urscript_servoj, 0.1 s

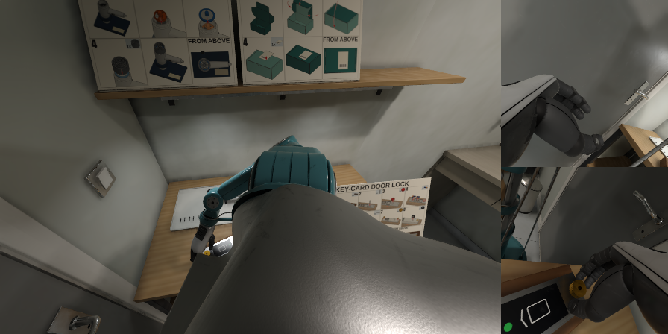R joints -5 66 -34 107 88 -38 -63, 267 -299 911, 0 -1 -100, 31 95 -1, 28, tips 14 24 124, 24 69 125, 6 67 124. L joints -41 -5 43 87 115 -83 -42, 117 267 950, 34 -92 -18, -94 -35 -1, 38, tips 15 -20 124, 21 -74 125, 4 -74 125. Torso joints 490. Base. Head -76 40. Camera 43 -82 1556, 19 -74 -65, -97 -25 0
servoj([-0.0957, 1.1606, -0.5925, 1.8668, 1.5298, -0.6631, -1.1073]) # right
rq_move(180) # right
set_thumb([0.014, 0.024, 0.124]) # right
set_index([0.024, 0.069, 0.125]) # right
set_middle([0.006, 0.067, 0.124]) # right
servoj([-0.7078, -0.0933, 0.7418, 1.5104, 2.0027, -1.4549, -0.7285]) # left
rq_move(153) # left
set_thumb([0.015, -0.020, 0.124]) # left
set_index([0.021, -0.074, 0.125]) # left
set_middle([0.004, -0.074, 0.125]) # left
set_torso([0.490])
set_base([0.000, 0.000, 0.0000])
set_head([-1.3208, 0.7066])

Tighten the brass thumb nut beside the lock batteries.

servoj([0.1247, 1.0589, -0.6751, 1.7300, 1.6326, -1.0673, -1.5704]) # right
rq_move(178) # right
set_thumb([0.015, 0.025, 0.125]) # right
set_middle([0.006, 0.069, 0.125]) # right
rq_move(152) # left
set_thumb([0.015, -0.019, 0.124]) # left
set_base([0.000, 0.000, -0.0002])
